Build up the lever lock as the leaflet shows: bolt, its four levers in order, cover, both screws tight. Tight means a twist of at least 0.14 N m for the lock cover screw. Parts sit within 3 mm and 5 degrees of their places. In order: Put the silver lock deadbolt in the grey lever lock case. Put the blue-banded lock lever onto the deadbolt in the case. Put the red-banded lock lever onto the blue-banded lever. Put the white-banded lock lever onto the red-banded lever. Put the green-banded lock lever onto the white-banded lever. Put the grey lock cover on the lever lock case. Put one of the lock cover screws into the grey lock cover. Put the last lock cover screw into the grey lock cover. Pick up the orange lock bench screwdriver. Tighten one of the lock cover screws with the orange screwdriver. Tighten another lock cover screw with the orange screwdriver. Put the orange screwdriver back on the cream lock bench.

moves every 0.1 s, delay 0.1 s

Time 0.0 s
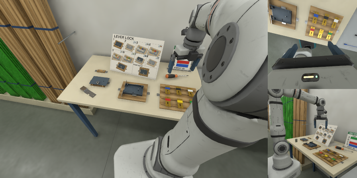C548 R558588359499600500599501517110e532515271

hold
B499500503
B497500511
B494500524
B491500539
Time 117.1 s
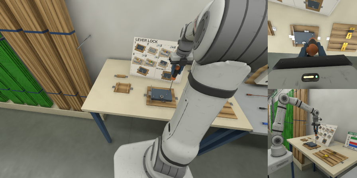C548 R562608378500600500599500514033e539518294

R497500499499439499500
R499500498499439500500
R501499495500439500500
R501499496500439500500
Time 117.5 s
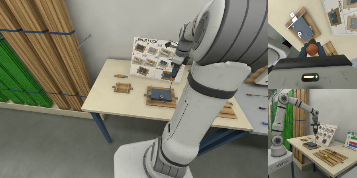C548 R561608377500600500553500585033e539517293

R501500497500443500500
R501503498500464500500
R500504499500488500500
R499504500500509500500
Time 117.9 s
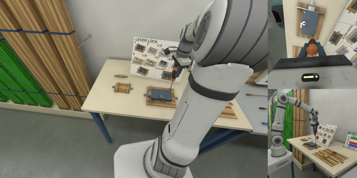C548 R562609376500600500482500598033e538517292

R499504502500523500500
R500503502500539500500
R500502502500551500500
R500502503500557500500
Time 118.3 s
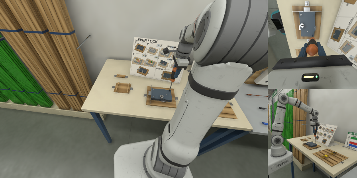C548 R561610376500600500511500599033e539517293

R501502503500559500500
R501502503500559500500
R502502503500559500500
R502502501501559500500
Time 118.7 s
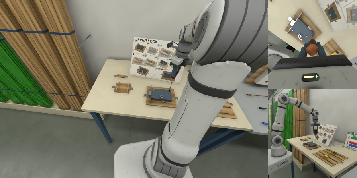C548 R562610378500600500581500559033e539518294

R502502501501559500500
R502502500501559500500
R504502501500559501500
R504502499501559501500
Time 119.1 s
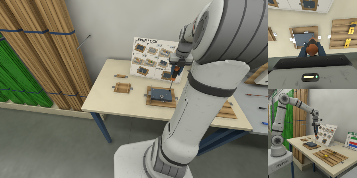C548 R562610378501600500598499479033e539518295

R504502498501559501500
R502502498501559500500
R502502499500559500500
R501502499500559500500
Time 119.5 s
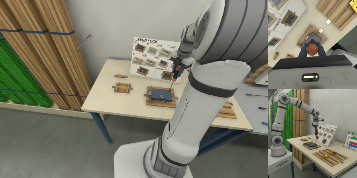C548 R564610378500600500549500413033e539518294

R501502497501559500500
R501502497501559500500
R500502497501559500500
R499502497501559500500
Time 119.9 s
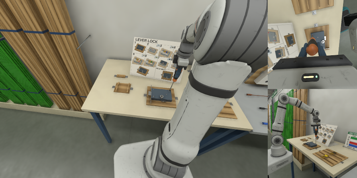C548 R564610377500600500468500405033e539518294

R499502497501559500500
R499502498501559500500
R498502500500555500500
R499502500500535500500
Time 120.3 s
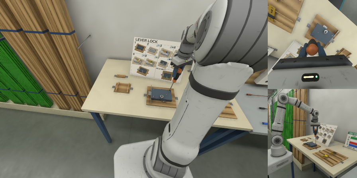C548 R564610375500600500408500461033e539517293

R500502499501514500500
hold
hold
R501498500
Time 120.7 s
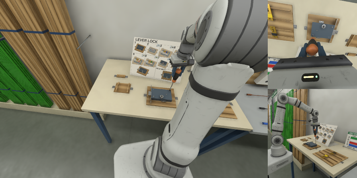C548 R563610375500600500400500491033e539517292

R502494500500496500500
R501493501500476499500
R502495501500454499500
R501499503499442499500
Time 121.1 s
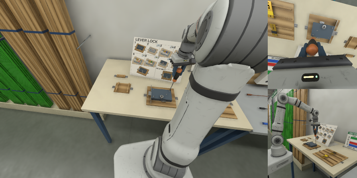C548 R564608375500600500403500478033e539517292

R503500503499440500500
R501500503499439500500
R500500503499439500500
R500500503500439500500
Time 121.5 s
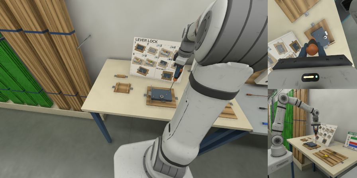C548 R564608376500600500443500418033e539517293

R499500502500440500500
R499500501500440500500
R497500503499439499500
R497500503499439499500
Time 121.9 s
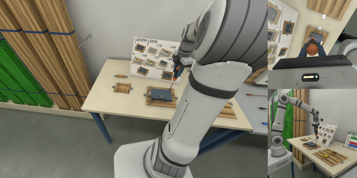C548 R564608377500600500527500404033e539518293

R498499502499439500500
R497499500499439500500
R497499499500439500500
R497500498500439500500
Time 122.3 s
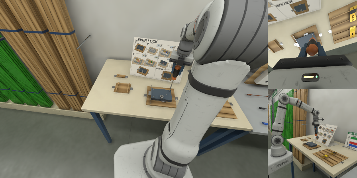C548 R563608378500600500595500470033e539518294

R498499498500440500500
R497500499499440499500
R497500498499439499500
R499500498499439500500
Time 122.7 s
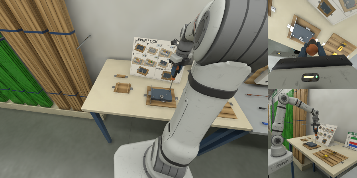C548 R562608378500600500584500554033e538517293

R500499496500439500500
R501500496500439500500
R501500496500443500500
R501502498500464500500
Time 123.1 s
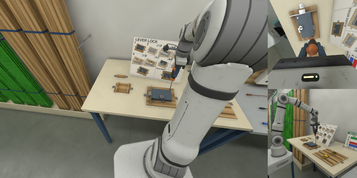C548 R561608376500600500512500599033e538517292

R501504500500488500500
R500504501500509500500
R499504501500523500500
R498503502500538499500
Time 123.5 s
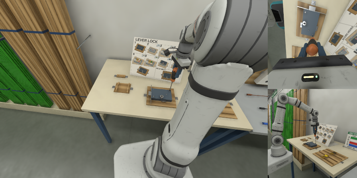C548 R562610376500600500482500598033e539517292

R498502502500549499500
R500502503500556500500
R502502502501557501500
R502502502501557501500
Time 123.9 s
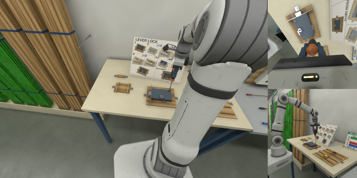C548 R561610377501600500548499588033e538517293

R503502503500557501500
R503502502500557501500
R502502502500557500500
R502502500501557500500
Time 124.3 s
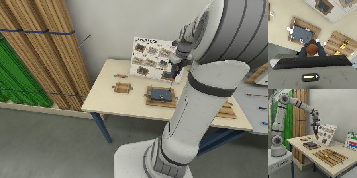C548 R562610378500600500597500525033e539518294

R502502500501557500500
R504502499501558501500
R502502499501558500500
R502502500500557500500
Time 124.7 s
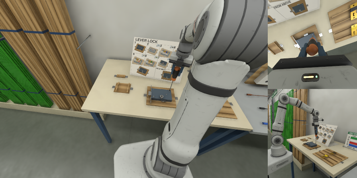C548 R563610378500600500585500447033e539518295

R502502500500557500500
R503502498501557501500
R501502496502557500500
R501502497501557500500
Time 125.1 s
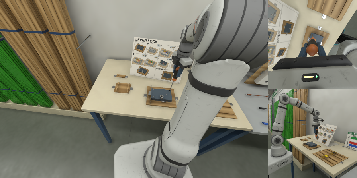C548 R564610377500600499519499402033e539518295

R500502497501557500500
R499502497501558500500
R499502497501557500500
R499502500500549500500
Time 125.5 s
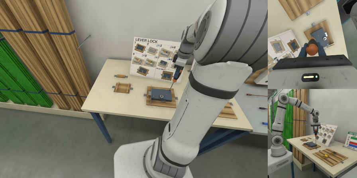C548 R564610376500600500450500413033e539517293

R501502500500541501500
R500502499501532500500
R500502499501524500500
R499502500500514499500
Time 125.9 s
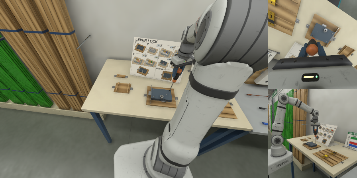C548 R564610375499600500406500465033e539517293

hold
R501502500500503500500
hold
hold
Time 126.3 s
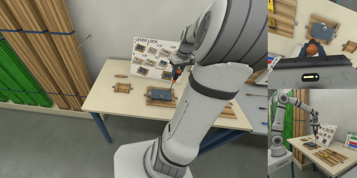C548 R563610375500600500403500475033e539517293

R500501500500500499500
R500501501500498499500
R501500501500497500500
R501499501500497500500
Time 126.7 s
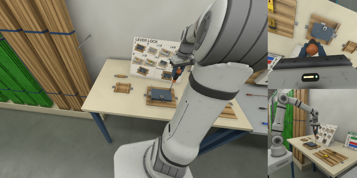C548 R563610375500600500403500474033e539517293

R501494500
R499488499501498499500
R497486498501492499500
R496489498500483500500
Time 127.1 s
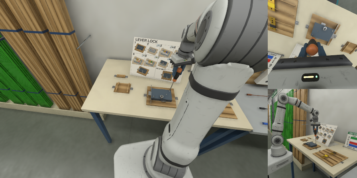C548 R564608375500600500404500471033e539517292

R494494498499472500500
R491498497499462500500
R488500495500453500500
R486500494500447500500
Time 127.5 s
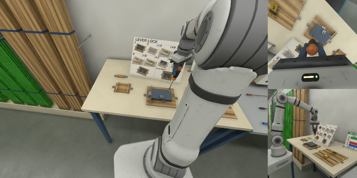C548 R561605374500600500422500437033e537517289

R486499496499444500500
R486499495499443500500
R486500495499442500500
R486500494500442500500
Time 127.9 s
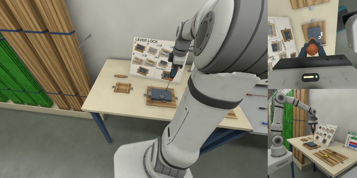C548 R556605373500600500480500402033e536516287

R485499496499442500500
R486500495499442500500
R486500495499442500500
R486500494500442500500
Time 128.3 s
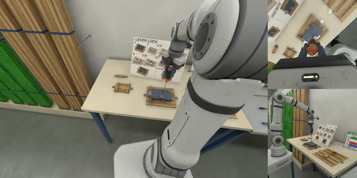C548 R549605370500600500567500426033e535516284

R486499494500442500500
R486499495499442500500
R486499496499443500500
R486500495500443500500
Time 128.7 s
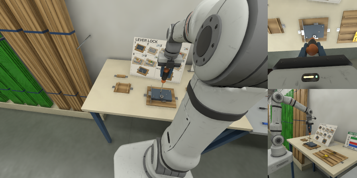C548 R543605368500600500600500501033e533515281

R486500494500442500500
R486499494500442500500
R485500495500444499500
R486500495500448499500
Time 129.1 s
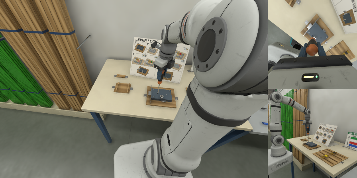C548 R537605366500600500567500575033e533515278

R490499496500455500500
R491499498499464500500
R494500499499474500500
R496501498500482500500
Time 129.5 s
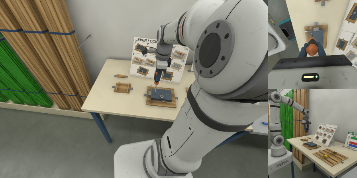C548 R533605364500600500507500600033e532515276

R498502499500490500500
R499503500
R499502501
hold
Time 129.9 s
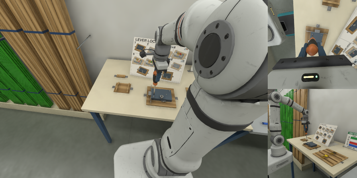C548 R531606364500600500490500599033e532515277

hold
hold
hold
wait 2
R500503499
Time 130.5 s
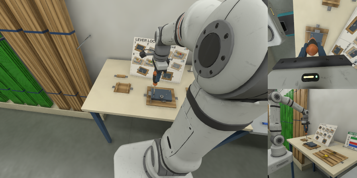C548 R531606364500600500490500599033e532515277

R499506498
R499507498
R500506499
R500505500
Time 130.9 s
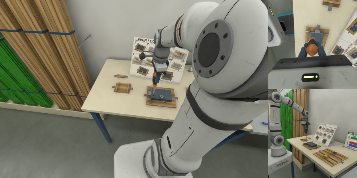C548 R531608363500600500490500599033e532515277

R500504501500503500500
R501503500501524501500
R500503502501543501500
R501502502500534501500
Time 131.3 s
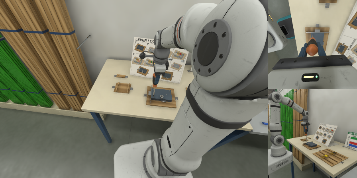C548 R531609363500600500512500599033e532515277

R499502501500514500500
hold
hold
R501502501500524501500
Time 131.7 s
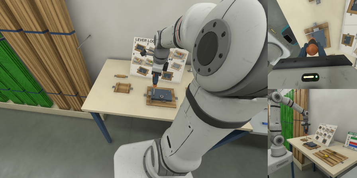C548 R531609364500600501533499594033e532515278

R502502503500549501500
R502502503500560501500
R501502502500561500500
R501502500501561500500
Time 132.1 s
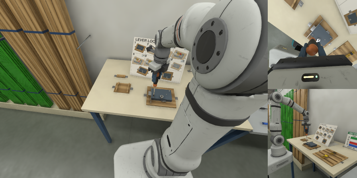C548 R532609365500600500583500555033e532515279

R503502500501561501500
R503502501500561501500
R503502500500561501500
R503502500500561501500
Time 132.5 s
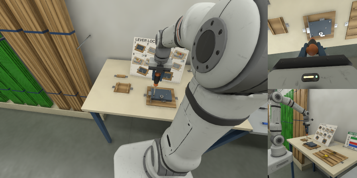C548 R533609365500600500596500472033e532515279

R503502498501561501500
R503502499500561501500
R502502498500557501500
R500502499500537500500
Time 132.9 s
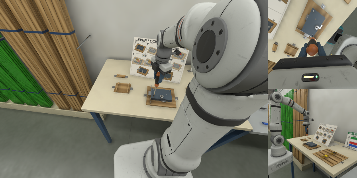C548 R534609364500600500541500409033e532515279

R500501498501515500500
R500498499
R499494500500497500500
R499494502499478500500
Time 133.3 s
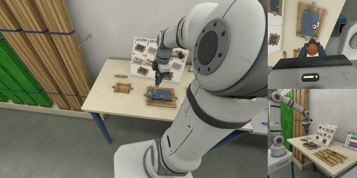C548 R534609364500600501520501402033e532515277

R499496503499457500500
R499500501500446500500
R498500501500444500500
R497499500500444499500
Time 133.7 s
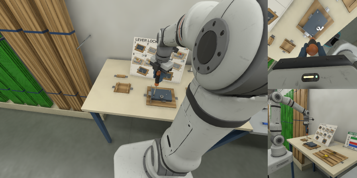C549 R534608364500600500565500424033e532515278

R497499502499444499500
R497500501499444499500
R498500498500444500500
R498500498500444500500
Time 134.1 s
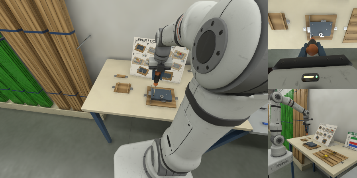C548 R532608365500600500600500505033e532515278

R499499498500444500500
R498500499499443499500
R498500498499443499500
R498499496500444499500
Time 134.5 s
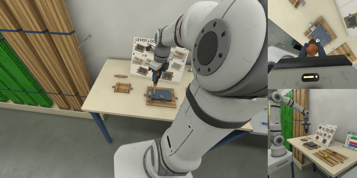C548 R532608364500600500565500576033e532515278

R500499497500444500500
R501499497500444500500
R501500499499447500500
R501502498500466500500
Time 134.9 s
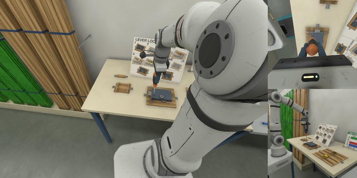C548 R531608363500600500500500600033e532515276

R501505500500489500500
R500505501500509500500
R499504502500523500500
R500502502500539500500
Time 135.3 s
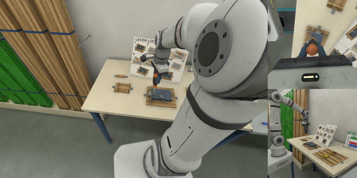C548 R532609363500600500480500598033e532515277

R499502501501551500500
R500502502501557500500
R500502503500559500500
R502502503500559501500
